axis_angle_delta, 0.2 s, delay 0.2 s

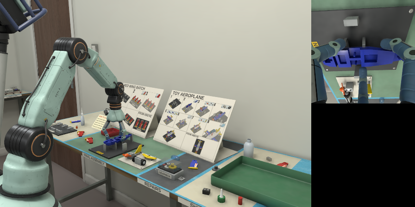R 447 130 56, -1 0 -100, 84 -54 0, 72, tips 0 -44 146, 38 22 146, -39 22 147. Base. Camera -391 -948 518, 71 67 -21, 69 -73 -2

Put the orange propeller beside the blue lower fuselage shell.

position: -1.0 -1.9 2.8; rotation: 0.00 -0.01 1.00 4.7; gripper: 4.9; thumb: 0.0 1.3 0.0; index: -1.0 -0.6 0.0; middle: 1.1 -0.6 0.0
base: 0.0 0.0 0.0
